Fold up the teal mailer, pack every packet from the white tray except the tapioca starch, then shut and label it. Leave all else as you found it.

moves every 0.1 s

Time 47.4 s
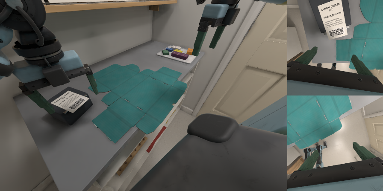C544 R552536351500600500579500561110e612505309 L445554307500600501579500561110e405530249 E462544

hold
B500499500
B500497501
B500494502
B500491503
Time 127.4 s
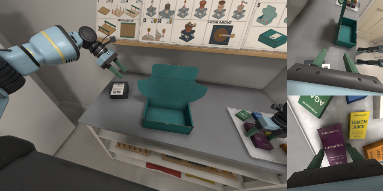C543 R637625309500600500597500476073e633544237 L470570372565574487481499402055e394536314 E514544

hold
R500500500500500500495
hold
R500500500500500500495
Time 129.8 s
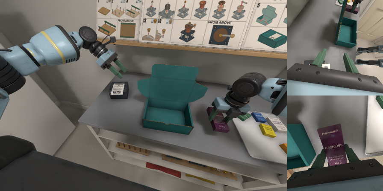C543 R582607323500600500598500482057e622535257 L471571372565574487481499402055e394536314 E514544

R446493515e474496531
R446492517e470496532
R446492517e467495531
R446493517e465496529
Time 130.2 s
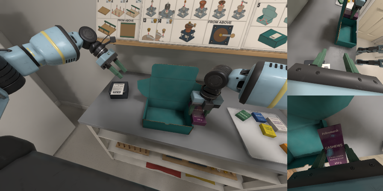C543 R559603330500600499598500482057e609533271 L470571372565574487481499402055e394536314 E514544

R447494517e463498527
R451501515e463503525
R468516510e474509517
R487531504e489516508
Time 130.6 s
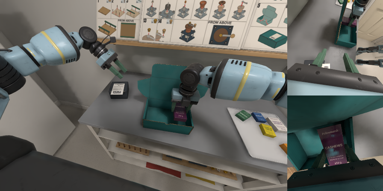C543 R542607336500600499598499482057e594534282 L471571372565574487481499402055e394536314 E514544

R498538501501500501500e497520504
R501538500e498520503
R500531500
R500524501
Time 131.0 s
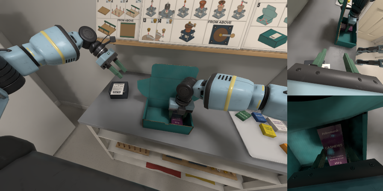C543 R541622336499600500598500482057e592542283 L471570372565574487481499402055e394536314 E514544

R500517500
R500510500
R500505500
hold
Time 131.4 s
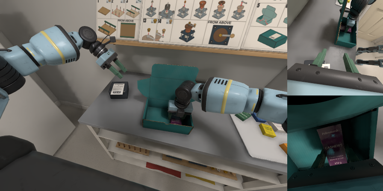C543 R541625336500600500598500482057e592545284 L470570372565574487481499402055e394536314 E514544

hold
R500500501
hold
hold
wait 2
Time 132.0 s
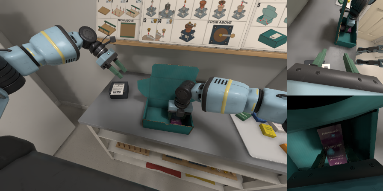C543 R541625336500600500598500482057e592545284 L471570372565574487481499402055e394536314 E514544

hold
hold
hold
R500500500500500500515
R500500500500500500510
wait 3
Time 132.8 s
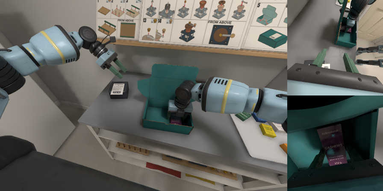C543 R541625336500600500598500482067e592545284 L470570372565574487481499402055e394536314 E514544

R500490499
R501475499
R501463499
R500459499
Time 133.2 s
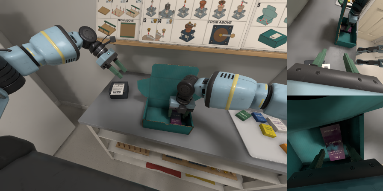C543 R542616336500600500598500482067e593541282 L470570372565574487481499402055e394536314 E514544

R512464496e512477491
R531475490
R547487485
R555497482500499500500
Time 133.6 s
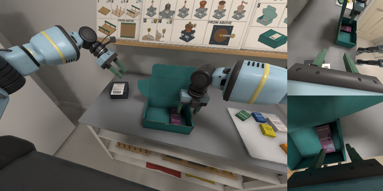C543 R553605332500600500598500482067e603534276 L471571372565574487481499402055e394536314 E514544

R558502481e539500467
R558503481499499500500e535500466
R558502482e532502465
R558502481499499499504e529504464
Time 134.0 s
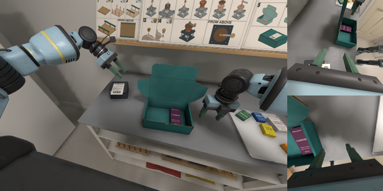C543 R578605323499600500599501484067e619534260 L470570372565574487481499402055e394536314 E514544

R559503481e526503463
R558503481500499500509e523503463
R557502481500498500500e519504466
R558502481499498500505e516504467
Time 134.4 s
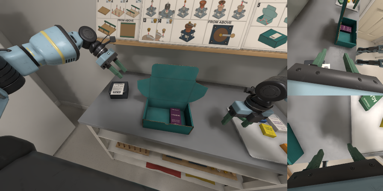C543 R603606315499600500599501486077e629536244 L470570372565574487481499402055e394536314 E514544

R558502481500498500500
R558503481500497500506
R558503481
R558502482500498499506
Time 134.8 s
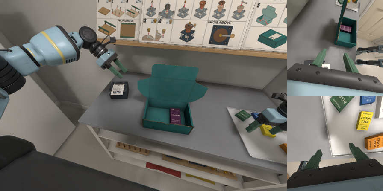C543 R628607307499600500599501490088e634539232 L471571372565574487481499402055e394536314 E514544

R558503481500497499500e505502482
R557503481499497500506
R557502481500498500500
R556503481500498500500
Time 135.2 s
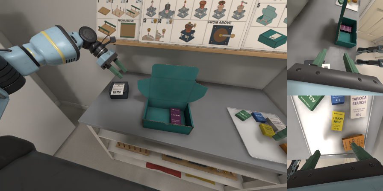C543 R653609299499600500600501494100e636540225 L471571372565574487481499402055e394536314 E514544

R548510484500498499500
R532521490
R515520496500499499500
R505509499
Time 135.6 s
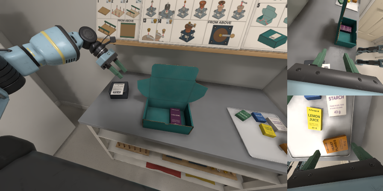C543 R668615293500600500600500496100e636544226 L470571372565574487481499402055e394536314 E514544

hold
hold
hold
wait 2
R500499499
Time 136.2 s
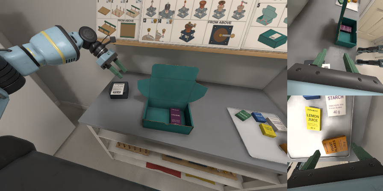C543 R668615293500600500600500496100e636544226 L471571372565574487481499402055e394536314 E514544

hold
hold
R499503500
R500514501
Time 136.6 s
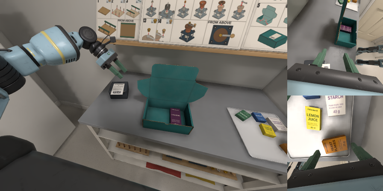C543 R668616293500600500600500496100e636544225 L471571372565574487481499402055e394536314 E514544

R501525501500501500500e498504507
R500525500
R500516501
R500509500
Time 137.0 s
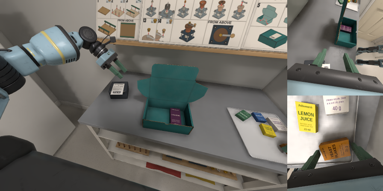C543 R668625293500600500600500495100e635546228 L471571372565574487481499402055e394536314 E514544

hold
hold
R500499500500500500495
hold
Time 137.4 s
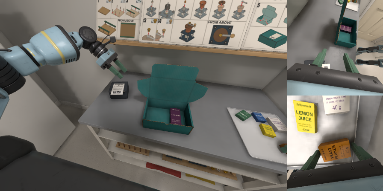C543 R668625293500600500600500495096e635546228 L471571372565574487481499402055e394536314 E514544

R500500500500500500495
hold
R500500500500500500495
hold
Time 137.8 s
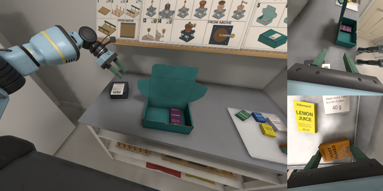C543 R668625293500600500600500495086e635546228 L471571372565574487481499402055e394536314 E514544

R500500500500500500495
hold
R500500500500500500495
hold
R500500500500500500495
hold
R500500500500500500504
R500497500
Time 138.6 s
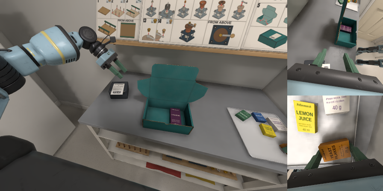C543 R668625293500600500600500495083e635546228 L471571372565574487481499402055e394536314 E514544

R499483500
R494470502
R475471508500501500500
R456480514500502500500
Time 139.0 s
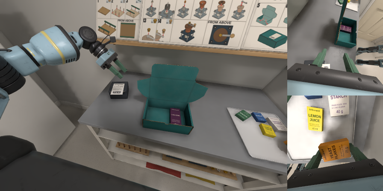C543 R664616295500600500600500495083e636543225 L471570372565574487481499402055e394536314 E514544

R446488517499502500500e499491501
R444492518499502501500
R442494519500503501500
R442495518500503500500
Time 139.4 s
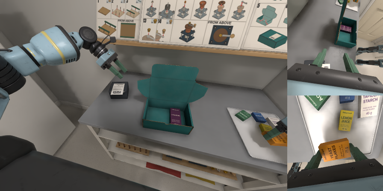C543 R640612303500600500600500491083e635541228 L471571372565574487481499402055e394536314 E514544

R443494518500502500500e494492521
R442493519500502501500
R442493519501502501500
R442493519501503500500
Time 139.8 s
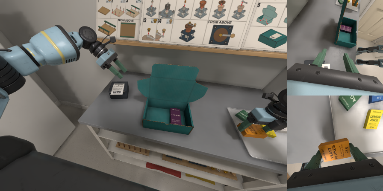C543 R615609311500600500599500487083e632538238 L471570372565574487481499402055e394536314 E514544

R442494518500503500500e485493533
R441494518e482492535
R442494518500502501500e480493534 L500500500
R442493519e476494536
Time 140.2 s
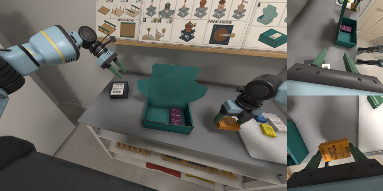C543 R589606318500600500599500484083e625535252 L470570371565574487481499402055e394536314 E514544

R443494518500501500500e473495536
R443496518500501500500e470497536
R444496518e468498534
R444496517e466499532
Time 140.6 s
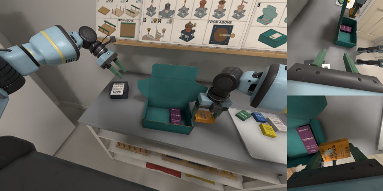C543 R565604326500600499598500482083e612533268 L471570371565574487481499402055e394536314 E514544

R444495517e462497531
R444496517e459498529
R444496517e458501526
R443496517e454501524
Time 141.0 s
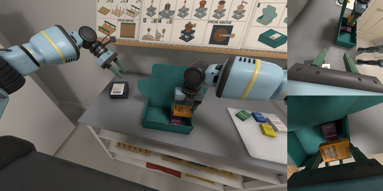C543 R541602334500600499598500482083e594533281 L471570372565574487481499402055e394536314 E514544

R444497517e451501522
R448500516e452503518
R463516510
R482530506
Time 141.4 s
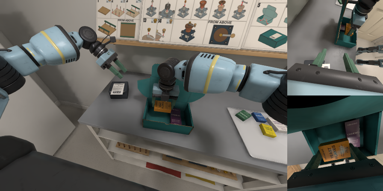C543 R520604341500600499598500482083e575535289 L471570372565574487481499402055e394536314 E514544

R495540502
R500540501
R500534500
R500526500e497512500
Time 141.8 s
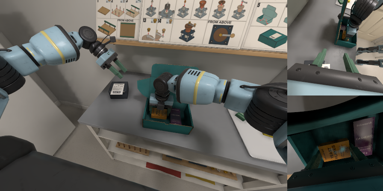C543 R518620341500600499598500482083e572545290 L471570372565574487481499402055e394536314 E514544

R500518500
R500511500
R501506500
hold
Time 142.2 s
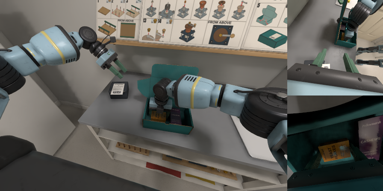C543 R518626341500600499598500482083e571548291 L471571372565574487481499402055e394536314 E514544

hold
R501501500501500500514
R501501500501500500510
R500500500500500500500
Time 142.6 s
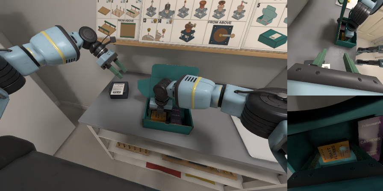C543 R518626341500600500598500482093e571548291 L471571372565574487481499402055e394536314 E514544

hold
R500490500
R500474500
R501461500
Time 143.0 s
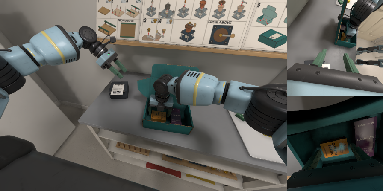C543 R518618341500600500598500482093e572545290 L471570372565574487481499402055e394536314 E514544

R500457500e505474498
R512462499500501500500
R532475497500503499500
R550487495501505499500
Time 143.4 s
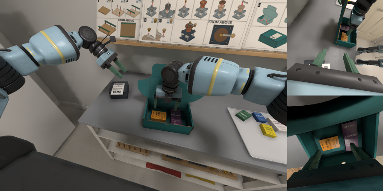C543 R527604340501600501598500479093e579535288 L471570372566574487481499402055e394536314 E514544

R558497494501506500500e544493482
R560502494500506500500e543496479
R561503494500506499500e541498477
R562504493500506499500e539500476
